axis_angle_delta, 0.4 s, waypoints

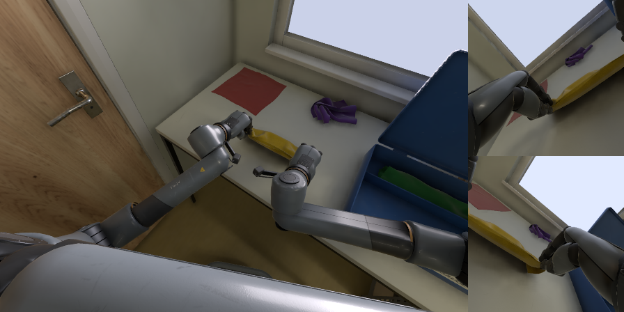R 492 -138 863, 42 -20 -88, 79 -39 47, 0, tips 15 40 124, 24 51 125, 6 54 125, -13 48 121. L 583 48 859, 41 -21 -89, -79 40 -46, 0, tips 16 -38 124, 24 -51 125, 6 -53 125, -13 -48 121. Base. Head 10 56. Camera 120 12 1396, 55 10 -83, 17 -99 0

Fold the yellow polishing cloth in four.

right position: -1.8 0.9 -1.7; rotation: -0.45 -0.89 -0.02 2.3; thumb: 0.6 2.7 -1.2; index: -0.1 -1.5 -0.7; middle: 0.0 -0.9 -0.4; ring: 0.0 0.1 0.0
left position: -1.7 0.8 -1.5; rotation: -0.40 -0.91 -0.01 2.3; thumb: 0.5 -2.9 -1.3; index: -0.1 1.7 -0.7; middle: 0.0 0.9 -0.4; ring: 0.0 0.0 0.0
base: 0.0 0.0 0.0
